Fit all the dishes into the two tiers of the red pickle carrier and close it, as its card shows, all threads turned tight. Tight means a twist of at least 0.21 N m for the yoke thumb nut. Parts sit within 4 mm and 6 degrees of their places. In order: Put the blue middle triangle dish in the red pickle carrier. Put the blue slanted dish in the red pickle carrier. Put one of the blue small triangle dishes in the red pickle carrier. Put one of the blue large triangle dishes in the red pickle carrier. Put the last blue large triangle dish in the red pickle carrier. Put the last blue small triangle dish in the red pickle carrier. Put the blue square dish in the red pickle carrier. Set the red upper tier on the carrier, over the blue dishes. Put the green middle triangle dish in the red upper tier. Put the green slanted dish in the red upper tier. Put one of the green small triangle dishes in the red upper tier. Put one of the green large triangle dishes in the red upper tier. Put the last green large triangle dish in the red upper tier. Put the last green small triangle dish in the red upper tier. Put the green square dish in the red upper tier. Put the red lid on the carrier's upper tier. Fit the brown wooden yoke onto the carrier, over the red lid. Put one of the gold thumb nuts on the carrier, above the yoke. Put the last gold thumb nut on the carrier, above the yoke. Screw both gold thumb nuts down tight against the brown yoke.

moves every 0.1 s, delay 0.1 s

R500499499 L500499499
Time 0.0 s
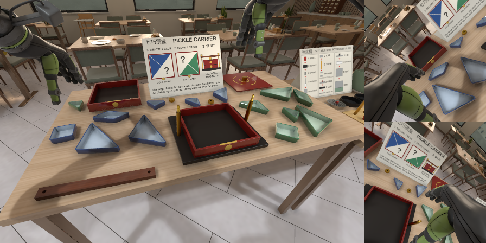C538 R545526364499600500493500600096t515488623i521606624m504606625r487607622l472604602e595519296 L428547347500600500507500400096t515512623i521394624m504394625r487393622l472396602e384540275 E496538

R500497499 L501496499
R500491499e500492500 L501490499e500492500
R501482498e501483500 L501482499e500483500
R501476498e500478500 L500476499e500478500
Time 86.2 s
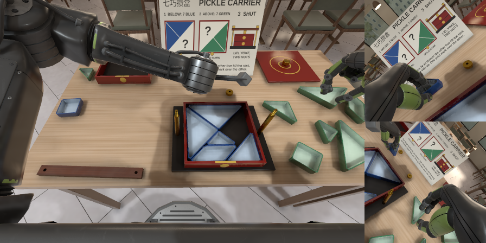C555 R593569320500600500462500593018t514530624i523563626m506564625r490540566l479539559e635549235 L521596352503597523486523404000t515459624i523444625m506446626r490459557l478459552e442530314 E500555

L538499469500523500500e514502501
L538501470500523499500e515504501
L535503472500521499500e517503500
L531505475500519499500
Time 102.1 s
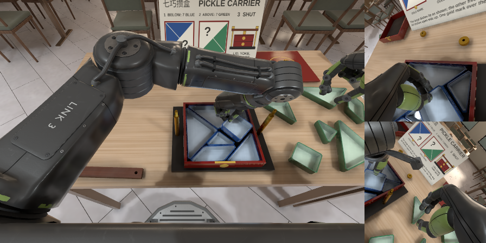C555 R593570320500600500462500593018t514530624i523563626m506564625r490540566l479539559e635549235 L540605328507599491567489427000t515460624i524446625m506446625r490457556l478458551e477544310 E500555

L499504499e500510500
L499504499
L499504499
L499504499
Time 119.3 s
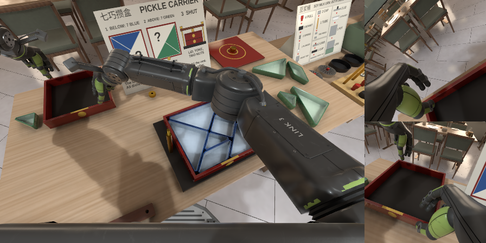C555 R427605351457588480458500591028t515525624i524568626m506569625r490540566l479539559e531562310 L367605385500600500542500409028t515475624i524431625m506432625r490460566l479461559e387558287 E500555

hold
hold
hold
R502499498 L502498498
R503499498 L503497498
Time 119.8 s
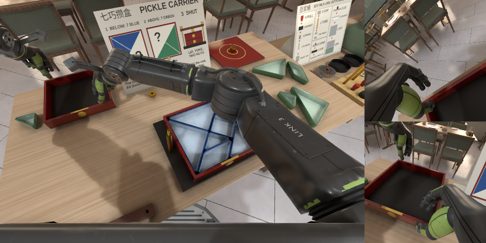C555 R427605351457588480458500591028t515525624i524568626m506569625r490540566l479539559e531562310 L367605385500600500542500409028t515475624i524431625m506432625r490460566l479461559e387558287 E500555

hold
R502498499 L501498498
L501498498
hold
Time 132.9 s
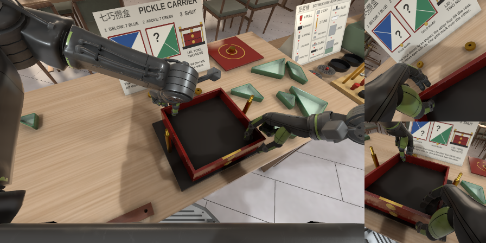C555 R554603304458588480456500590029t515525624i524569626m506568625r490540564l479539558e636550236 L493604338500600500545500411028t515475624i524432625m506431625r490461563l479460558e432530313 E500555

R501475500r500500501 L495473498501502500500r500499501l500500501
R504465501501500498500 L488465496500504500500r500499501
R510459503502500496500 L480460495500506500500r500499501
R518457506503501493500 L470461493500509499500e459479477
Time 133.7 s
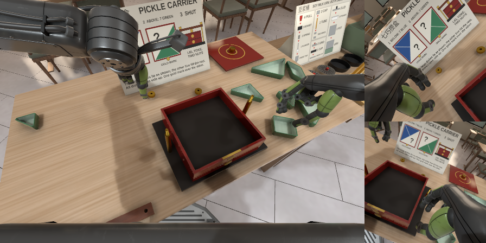C555 R569575310473596488459500591029t515525624i524569626m506568625r490540566l479539560e636548234 L472578333500600500523500403028t515474624i524432625m506432625r490460566l479461560e405519298 E500555

R542486516506502486500 L449485488500516500500e445517447
R539492515505502487500 L447488488500516500500
R533495512504501489500 L447490488500516500500
R524497509503501491500 L447492488500515500500
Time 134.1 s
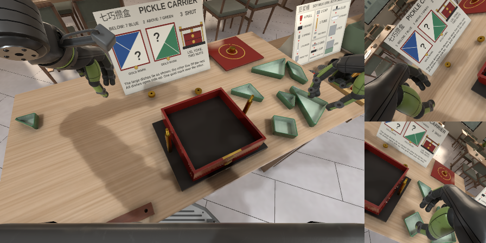C555 R588570317492600497462500592029t515525624i524569626m506568625r490540566l479539560e636548234 L450572329501600500499500400028t515474624i524432625m506432625r490460566l479461560e381527275 E500555

R517499507502501494500 L446494488500515500500
R509500504 L447495489500515500500
L449496489500514501500
R500500500500500499500 L455497490500512501500
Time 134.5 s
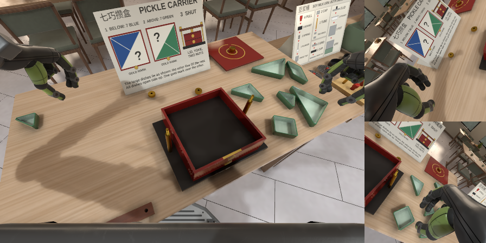C555 R595570320499600499463500593029t515525624i524569626m506568625r490540566l479539560e636548234 L427569324501600500477500403028t515474624i524432625m506432625r490460566l479461560e369543251 E500555

L463498492500510501500
L472499494500508501500
L480500496500506500500
L490499498
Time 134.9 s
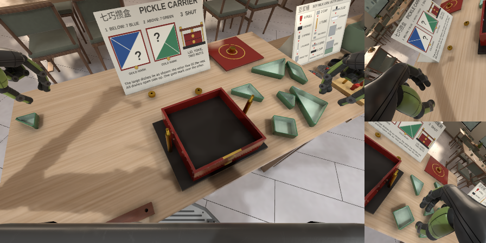C555 R595570320500600499463501593029t515525624i524569626m506568625r490540566l479539560e636548235 L412569320500600500464500407028t515474624i524432625m506432625r490460566l479461560e368551239 E500555

R500499500 L497499500
hold
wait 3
L501500501
R501500501
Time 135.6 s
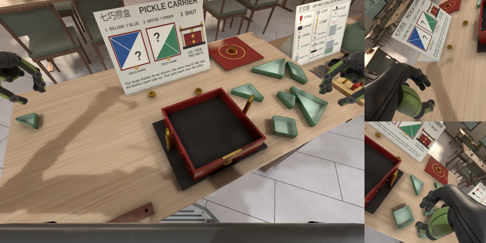C555 R595570320500600499463501593029t515525624i524569626m506568625r490540566l479539560e636548235 L410569320501600500462500407028t515474624i524432625m506432625r490460566l479461560e368551237 E500555

hold
hold
hold
B501497500
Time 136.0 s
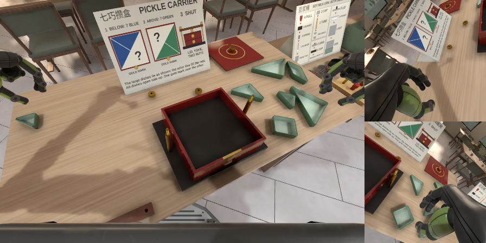C555 R595570320500600499463501593029t515525624i524569626m506568625r490540566l479539560e636548235 L411569320501600500462500407028t515474624i524432625m506432625r490460566l479461560e368551237 E500555

B505490500
B509481500
B513471501
R505502502500500501500 B518462501
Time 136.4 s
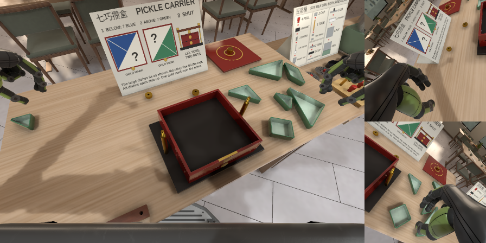C555 R595569320500600499463501593029t515525624i524569626m506568625r490540566l479539560e636548235 L411569320501600500462501407028t515474624i524432625m506432625r490460566l479461560e368551237 E500555

B522455501
R502501502 B524449501
L500500501 B526444501
B527441501
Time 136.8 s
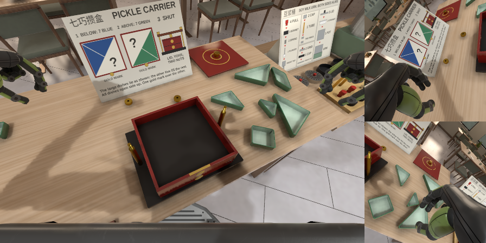C555 R595570320499600500463500593029t515525624i524569626m506568625r490540566l479539560e633547233 L411569320501600500462501407028t515474624i524432625m506432625r490460566l479461560e365551236 E500555

B528440501
B528441502
B527442502
B526445501
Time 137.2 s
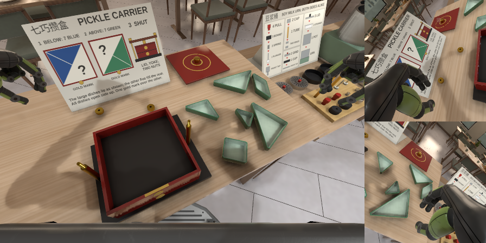C555 R595570320499600500462500593029t515525624i524569626m506568625r490540566l479539560e632548233 L411569320500600500462500407028t515474624i524432625m506432625r490460566l479461560e364551236 E500555

B523451501
B520457501
L497500499500500500500 B517464501
B513473500
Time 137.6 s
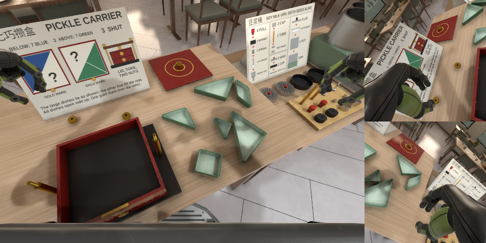C555 R595570320499600499462500593029t515525624i524569626m506568625r490540566l479539560e635547234 L410569320500600500462500407028t515474624i524432625m506432625r490460566l479461560e367551237 E500555

B508483500
L497500498 B503492500
hold
hold
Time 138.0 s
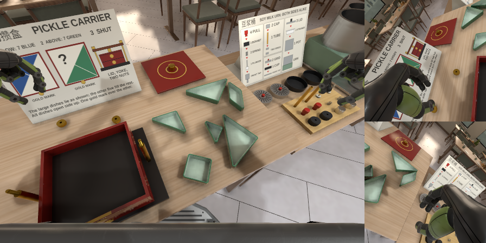C555 R594570320499600499462500593029t515525624i524569626m506568625r490540566l479539560e635548234 L410569320500600500462500407028t515474624i524432625m506432625r490460566l479461560e367551237 E500555

hold
hold
hold
hold
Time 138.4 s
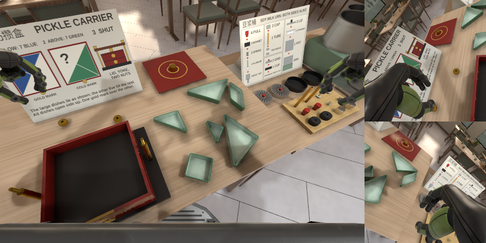C555 R595570320499600500462500593029t515525624i524569626m506568625r490540566l479539560e636548234 L411569320500600500462500407028t515474624i524432625m506432625r490460566l479461560e368551238 E500555

hold
hold
L503508500500505500500t500496500i500504500m500505500
L507516501500510500500
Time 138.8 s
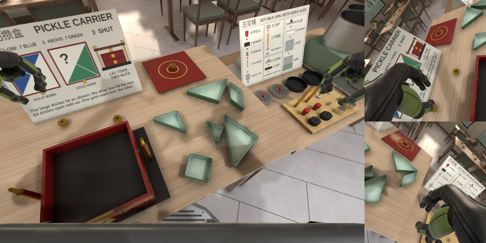C555 R595570320499600500462500593029t515525624i524569626m506568625r490540566l479539560e636548234 L411569320500600500461500408027t515474624i524432625m506432625r490460566l479461560e368551238 E500555

L512518502499516500500t500496500
L516515502499520500500i499500500m500502499
L521512503500524501500t500492498i499503499m500504498r500500499l500500498
L524510503500528501500t500498499i500501500m500502499r499500500l500501500
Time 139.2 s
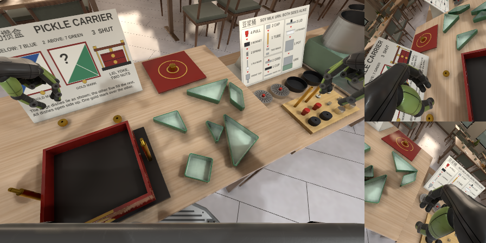C555 R595570320499600500462500593029t515525624i524569626m506568625r490540566l479539560e636548234 L417577321499600499438499421018t515470624i523435625m506437625r490460566l479461560e368551239 E500555

L526509504499530500500t501492498i500504499m500504499r500500499l500500499
L527508504499530500500t500504501i501500501m500498501r500500501l500500501
L528506503499530501500t500498500i500501500m500501500r500499500l501500500
L528505503500530501500t499505502i500499501m500497501r500500501l500500501
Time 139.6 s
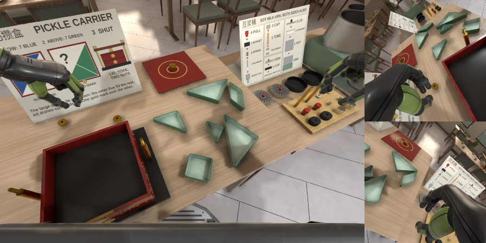C555 R595570320499600500462500593029t515525624i524569626m506568625r490540566l479539560e636548234 L429581322497600498410497456012t516466623i524438625m506439624r490460565l478461559e369546250 E500555

L527505503500530501500e511486535
L527505503500530501500
L528503503500530501500
L528504502500530501500
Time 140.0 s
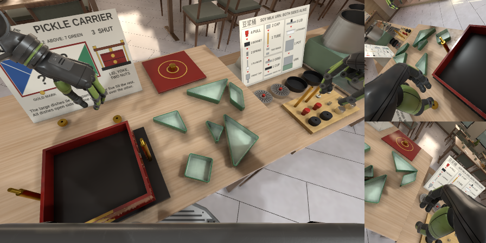C555 R595570320499600499462500593029t515525624i524569626m506568625r490540566l479539560e636548234 L441583324495600500400495501017t515469625i523437625m506437625r490460566l478461560e374540266 E500555

L527504502501530500500
L527504503501530500500e524492536
L527504502501530501500
L527504502501529501500
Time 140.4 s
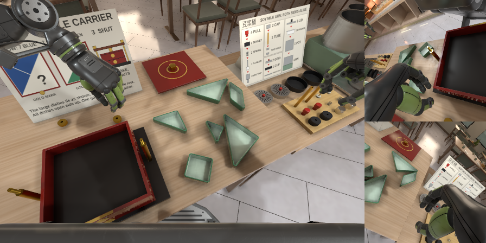C555 R595570320499600499462500593029t515525624i524569626m506568625r490540566l479539560e636548234 L453585325494600503411493546017t515469625i523437625m506437625r490460566l478461560e383537282 E500555

L527505502501530501500
L527506502501530501500
L526506502501530500500e535499529
L526507502501530500500e537500527
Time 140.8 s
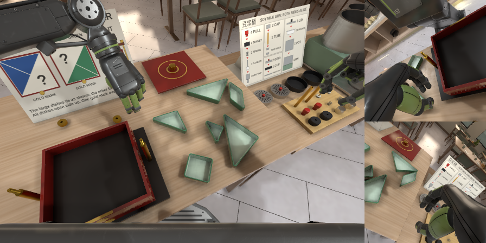C555 R595570320499600499462500593029t515525624i524569626m506568625r490540566l479539560e636548234 L465588326494600506441492580017t515469625i523437625m506437625r490460566l478461560e396537297 E500555

L526508502502530500500e537501524
L526509502502530500500e539502522
L525510502502529500500e538504519
L524514501501530500500e537507516
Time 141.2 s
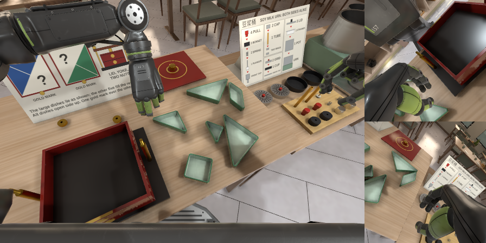C555 R595570320499600499462500593029t515525624i524569626m506568625r490540566l479539560e636547234 L477592328498599510483490598017t515469625i523437625m506437625r490460566l478461560e413537308 E500555

L523516501501529500500e536506513
L521520501502526500500
L517523501502522499500
L513525501501518499500
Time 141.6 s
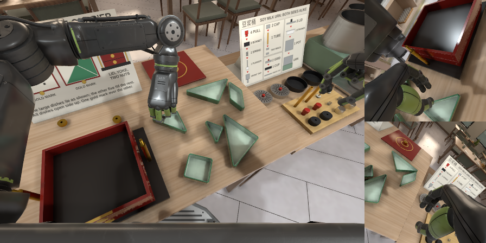C555 R595570320499600499463500593029t515525624i524569626m506568625r490540566l479539560e635547234 L487600329502599511524488596017t515469625i523437625m506437625r490460566l478461560e428541314 E500555

L507523500501512500500
L503519499501506500500
L500511499
L499503499500501500500
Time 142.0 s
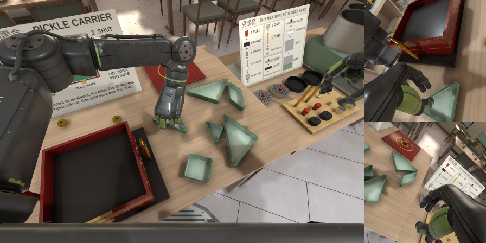C555 R595570320499600499462500593029t515525624i524569626m506568625r490540566l479539560e635547234 L490610329504599511539488591017t515469625i523437625m506437625r490460566l478461560e435546316 E500555

hold
hold
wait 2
L498498498
hold
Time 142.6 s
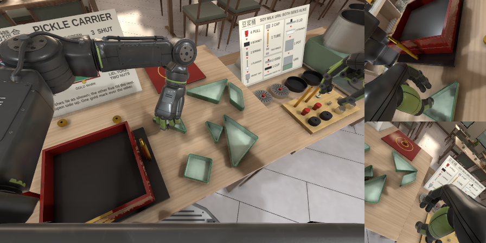C555 R595570320499600499462500593029t515525624i524569626m506568625r490540566l479539560e635547234 L490610329504599511540488591017t515469625i523437625m506437625r490460566l478461560e435547316 E500555

hold
hold
L499510500e502501500
L499519501501500499500e503507501
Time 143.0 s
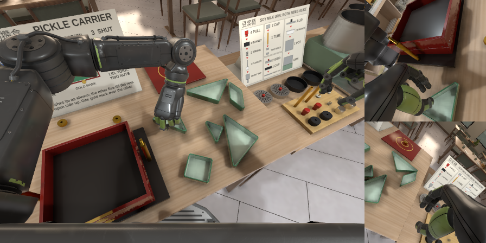C555 R595570320499600499462500593029t515525624i524569626m506568625r490540566l479539560e635547234 L490610329504599511539488591017t515469625i523437625m506437625r490460566l478461560e435547316 E500555

L499520500
L499516500
L499509499
hold
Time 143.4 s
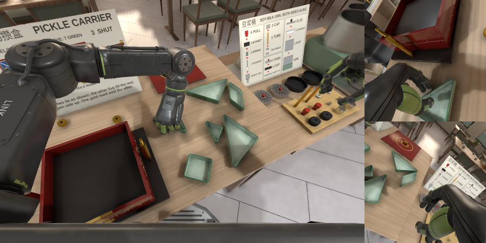C555 R595570320499600499462500593029t515525624i524569626m506568625r490540566l479539560e636547234 L490618330505599512539487591017t515469625i523437625m506437625r490460566l478461560e435551316 E500555

hold
hold
Lt500493500i500505500m500504501
hold
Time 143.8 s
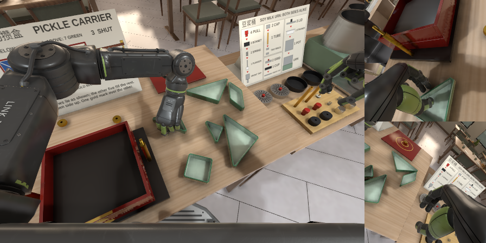C555 R595570320499600499462500593029t515525624i524569626m506568625r490540566l479539560e635547234 L490619329505599512539487591017t515469625i523437626m506437625r490460566l478461560e435551316 E500555

Lt500493500i500506500m500505500
Lt500494500i500506500m500506500
Lt500494500i500506500m500506500
Lt500498499i500506499m500506499
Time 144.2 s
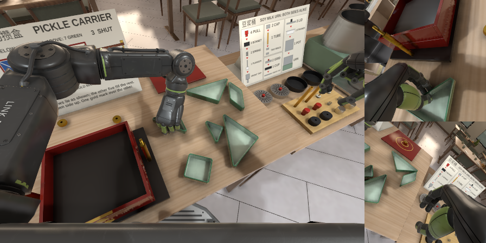C555 R595570320499600499462500593029t515525624i524569626m506568625r490540566l479539560e635547234 L490619329505599512539487591002t515461625i524444626m506444626r490460566l478461560e435551316 E500555

Lt501494498i499503499m500502499
Lt501487495i499505497m499504497r500500498l501500498
Lt502481493i498506497m499506496r500500497
L499499499t502481493i498507497r500500497l501499497
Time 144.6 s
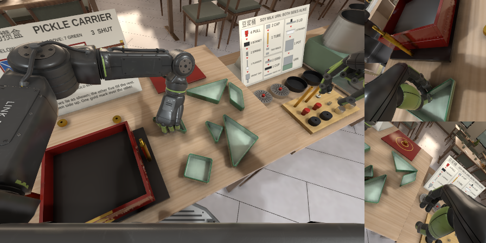C555 R595570320499600499462500593029t515525624i524569626m506568625r490540566l479539560e635547234 L490619329505599512539487591000t515460625i524446625m506445626r490460565l479461559e435551316 E500555

Lt502483493i498508497m500507496r500500497
Lt502483494r500500497l501500498
Lr500500497l500500498
L499498499r500500497l500500498
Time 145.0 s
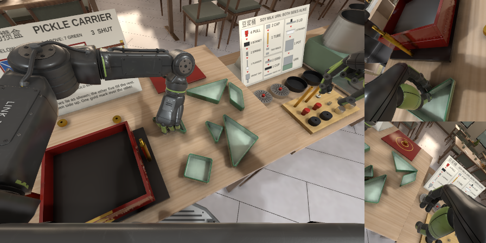C555 R595570320499600499462500593029t515525624i524569626m506568625r490540566l479539560e635547234 L490619329505599512539487591000t515459624i524446625m507445625r490460561l479460556e435551316 E500555

L499496499
L498486499r500499497l500499498
L495474500500498500500
L489464500500494500500e487481497
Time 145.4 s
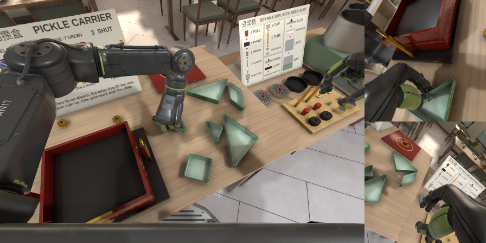C555 R595570320499600499462500593029t515525624i524569626m506568625r490540566l479539560e635547234 L490615329505599512539487591000t515459625i524445625m507445625r490459558l479459553e435550316 E500555

L482459500500489500500r499499499l500499498e479476494
L471460499500484500500
L462463497500479500500
L456469493500476500500r500499499
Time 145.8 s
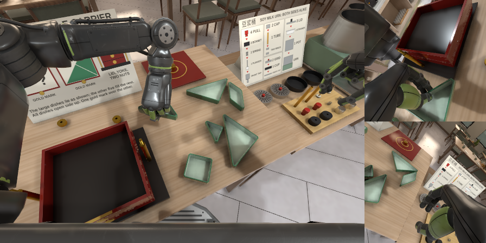C555 R595570320499600499462500593029t515525624i524569626m506568625r490540566l479539560e635547234 L480598329503599513521487597000t515459625i524446625m507445625r490458557l478458551e425541313 E500555

L452474490500473500500e449488474
L453481485499471500500e450489469
L454485480499470500500
L456489476500470500500
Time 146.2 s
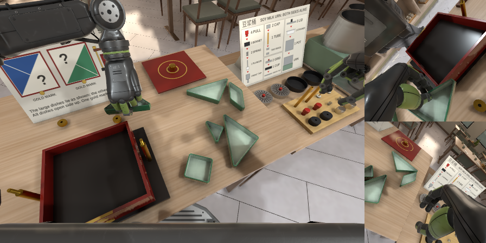C555 R595570320499600499462500593029t515525624i524569626m506568625r490540566l479539560e636547234 L460588324497599513479487597000t515459625i524446625m507445625r490458556l478458551e403536302 E500555

L458492473500470500500
L461496468499470500500
L463498464499470500500
L467500461500470501500
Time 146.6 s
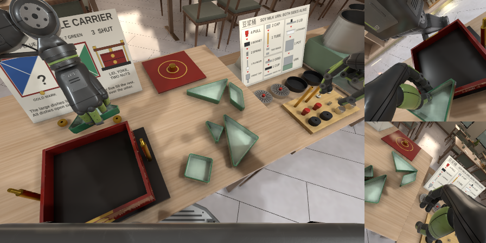C555 R595570320499600499462500593029t515525624i524569626m506568625r490540566l479539560e636547234 L442586312492599511438487577000t515459625i524446625m507445625r490458556l478458551e382538281 E500555

L471502460500472501500
L476505462499475500500
L483507467499479500500
L489509476500485500500
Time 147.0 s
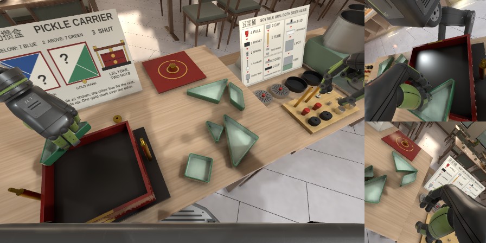C555 R595570320499600499462500593029t515525624i524569626m506568625r490540566l479539560e636548234 L430588296488599507412487546000t515459625i524446625m507445625r490458556l478458551e370546254 E500555

L494510485500490500500
L497506493
L499502498499499500500
hold
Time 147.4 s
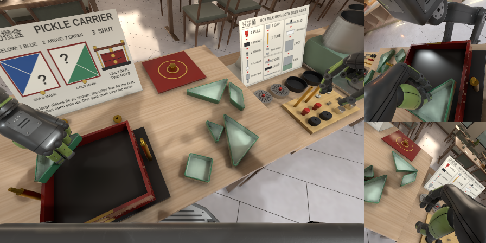C555 R595570320499600500462500593029t515525624i524569626m506568625r490540566l479539560e636548235 L428591290488599505407487535000t515459625i524446625m507445625r490458556l478458551e368550241 E500555

hold
hold
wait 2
L501499501
hold
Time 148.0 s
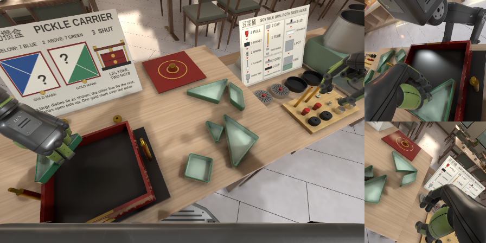C555 R595570320499600500462500593029t515525624i524569626m506568625r490540566l479539560e636548234 L428592290488599505407487535000t515459625i524446625m507445625r490458556l478458551e368550241 E500555

hold
hold
L499505501502498501500
L498510501503496502500
L498514501502497502500
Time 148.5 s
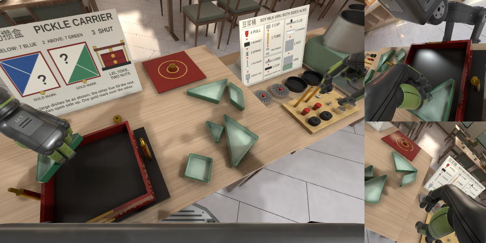C555 R595570320499600500462500593029t515525624i524569626m506568625r490540566l479539560e636548234 L428592290487599506407486534000t515459625i524446625m507445625r490458556l478458551e368550241 E500555

L499516501t503483493m499506498r500499500
L499515501
L498513501
L497511501
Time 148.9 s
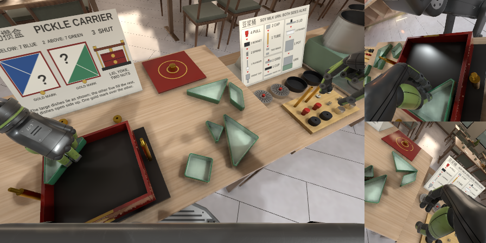C555 R595570320499600500462500593029t515525624i524569626m506568625r490540566l479539560e636548234 L427599291485599507406484531000t515459625i524446625m507445625r490457556l478458551e368551240 E500555

L497509501
L497507501
L498505501
hold
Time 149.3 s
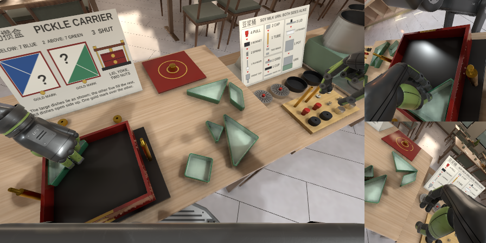C555 R595570320499600500462500593029t515525624i524569626m506568625r490540566l479539560e636548234 L426604291485599507406484531000t515459624i524446625m507445625r490457556l478458551e368551239 E500555

hold
L499502501
hold
L499500501
hold
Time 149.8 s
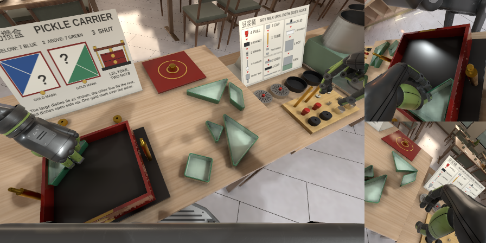C555 R595570320499600500462500593029t515525624i524569626m506568625r490540566l479539560e636548235 L426604291485599507406484531000t515459624i524446625m507445625r490457556l478458551e368551239 E500555

hold
L500500500
hold
hold
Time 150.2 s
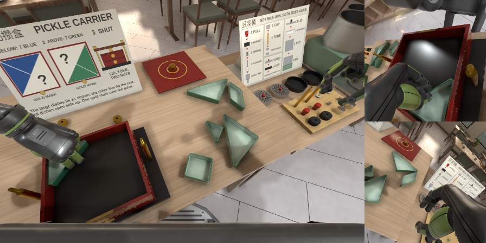C555 R595570320499600500462500593029t515525624i524569626m506568625r490540566l479539560e636548234 L426604291485599507406484531000t515459624i524446625m507445625r490457556l478458551e368551239 E500555

L499499501
hold
hold
L500500500
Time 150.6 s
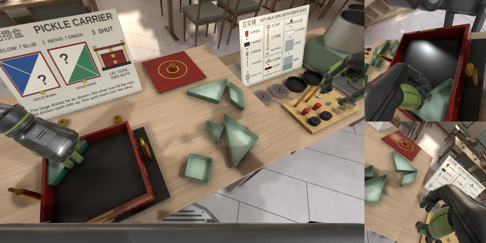C555 R595570320499600500462500593029t515525624i524569626m506568625r490540566l479539560e636548234 L426604291485599507406484531000t515459624i524446625m507445625r490457556l478458551e368551239 E500555

Lt502486494i499507497
Lt501494498i499503499m500502499
Lt500501500i500499500m500499500
Lt500502500i500497500m500497500
